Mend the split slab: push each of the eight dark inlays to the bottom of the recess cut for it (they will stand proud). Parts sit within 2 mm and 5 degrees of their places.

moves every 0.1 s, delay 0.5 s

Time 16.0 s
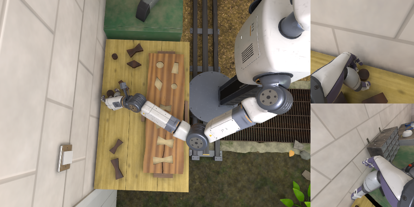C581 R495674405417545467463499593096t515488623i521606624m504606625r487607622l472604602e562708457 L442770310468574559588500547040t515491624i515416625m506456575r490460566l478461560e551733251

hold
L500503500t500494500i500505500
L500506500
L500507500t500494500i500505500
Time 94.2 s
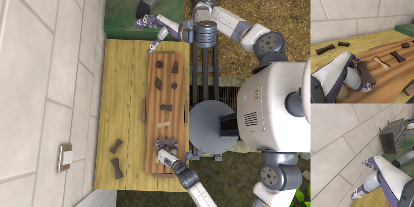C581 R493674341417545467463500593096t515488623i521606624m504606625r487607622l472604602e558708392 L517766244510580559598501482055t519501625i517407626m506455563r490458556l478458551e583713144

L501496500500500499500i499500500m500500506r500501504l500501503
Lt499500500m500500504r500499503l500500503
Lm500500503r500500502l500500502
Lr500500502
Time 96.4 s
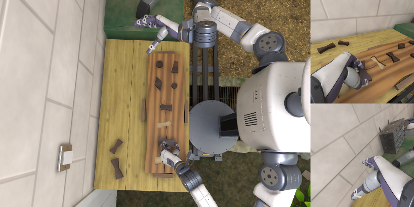C581 R492674341417545467463500593096t515488623i521606624m504606625r487607622l472604602e558708392 L521760243515580558598494483019t515478624i516432625m506457574r490460566l479461559e584709142

L504501499
L503502500
L502504500
L500507500
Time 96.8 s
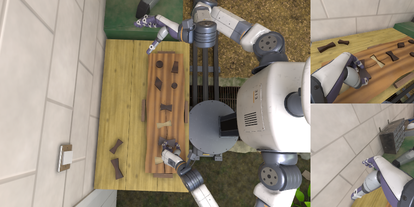C581 R492674341417545467463500593096t515488623i521606624m504606625r487607622l472604602e558708392 L523760243516580558598493483019t515477625i515430626m506457575r490460566l479461559e584708142

L499511499
L500514498i500499500
L501518498i499497500
L502521498
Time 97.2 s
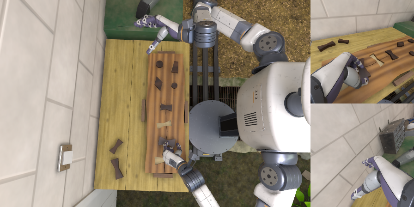C581 R492674341417545467463500593096t515488623i521606624m504606625r487607622l472604602e558708392 L524760243517580558598492483019t515477624i515429626m506457575r490460567l479461559e585708141

L502524498i497494501
L503524497i497492502
Li496490503
L504521496i496489503
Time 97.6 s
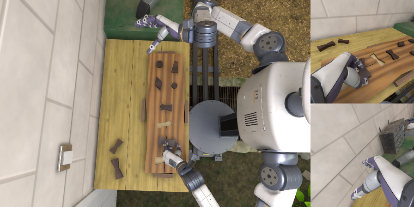C581 R493674341417545467463499593096t515488623i521606624m504606625r487607622l472604602e558708392 L524762243516580558598494483018t515477624i516432625m506457575r490460567l479461559e585709141

Li496488503
Li495487503
L503518497t500503500i494483503
L498502497498499497500i493481503
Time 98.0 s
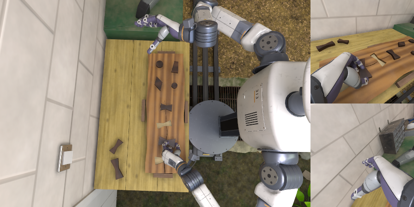C581 R493674341417545467463500593096t515488623i521606624m504606625r487607622l472604602e558708392 L523764243514579560598496482016t515477624i518435623m506457575r490460567l479461559e586710142

L489487496499498500500i493480502
L471484489499495501500i492481500
L459488484499492500500i499499499
L452496479498490500500i502510499e485500505
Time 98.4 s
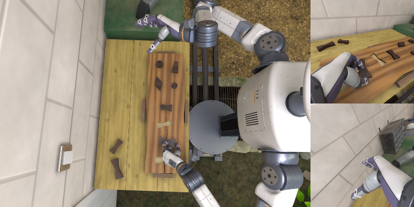C581 R493674341417545467463499593096t515488623i521606624m504606625r487607622l472604602e558708392 L523764243513579560598497482017t515477624i518434624m506457575r490460567l479461559e586710142

L451501478498490501500i503511499
L449504476498490501500i502508500
L448505476498489501500
L449504477497489501500
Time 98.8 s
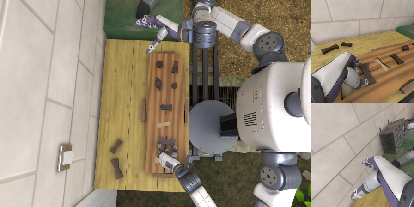C581 R492674341417545467463500593096t515488623i521606624m504606625r487607622l472604602e558708392 L518760240511579560599497485029t515480624i512415626m506457575r490460567l479461559e585708141

L450504478497489501500
L450504477497490501500
L450504477497490501500
L451505478498490501500e476506516
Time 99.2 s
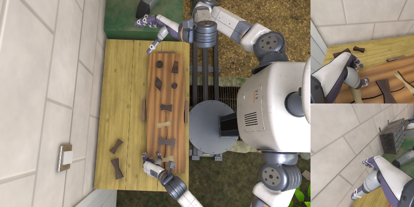C581 R492674341417545467463499593096t515488623i521606624m504606625r487607622l472604602e558707392 L495760230501581558600498501024t515480624i515425626m506457575r490460567l479461559e579709144

L454507480498490500500
L460509482498491500500
L471512487498494500500
L483514492
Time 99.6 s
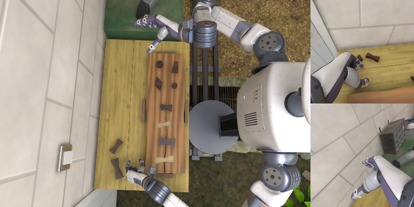C581 R493674341417545467463499593096t515488623i521606624m504606625r487607622l472604602e558707392 L474761220492583555599499515024t515480624i515426626m506457575r490460567l479461559e571714149

L493513497499498501500
L499508499
L500503500
hold
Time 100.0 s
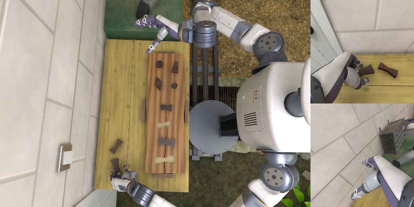C581 R492674341417545467463500593096t515488623i521606624m504606625r487607622l472604602e558708392 L457765212486584552596499528024t515480624i515426626m506457575r490460567l479461559e562716156

hold
hold
L500506500t500496500i500507500
L500511501500501500500
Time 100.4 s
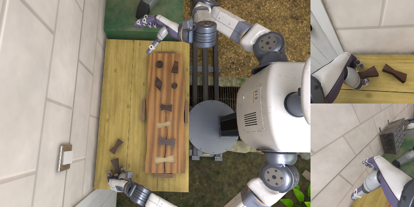C581 R492674341417545467463500593096t515488623i521606624m504606625r487607622l472604602e558708392 L453769211484585550595500530024t515480624i515426626m506457575r490460567l479461559e560718159

L500513501t500496500i500508500
L500509500t500496500i500507500
L500505500t500496500i501507500
Lt500495500i501508500
L500501500t500495500i501508500
Lt500495500i501508499
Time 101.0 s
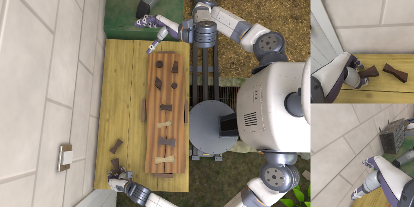C581 R492674341417545467463500593096t515488623i521606624m504606625r487607622l472604602e558708392 L453770211484585550595500530020t515478625i515429626m506457575r490460567l479461559e559719160

Lt500493498i501509497m500500499r500500499
Lt502478492i504522490m500500497r500500497l500500498
Lt504465484i507533481
Lt505461482i508536478m500500497r500500497l500500497
